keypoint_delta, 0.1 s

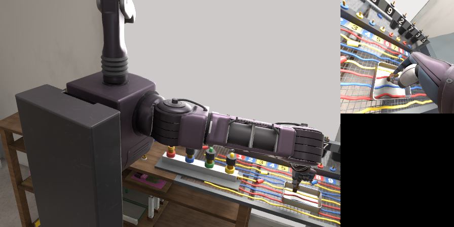R 493 706 875, 0 100 0, 76 0 65, 3, tips 13 28 104, 13 49 105, 5 37 54, -8 36 48, -18 35 44. Base. Camera 773, 2 45 89, 100 -5 0

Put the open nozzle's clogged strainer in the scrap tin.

R500524500503499503497499497t501507498i501493498m500500500r500500500l500500500 B500500500
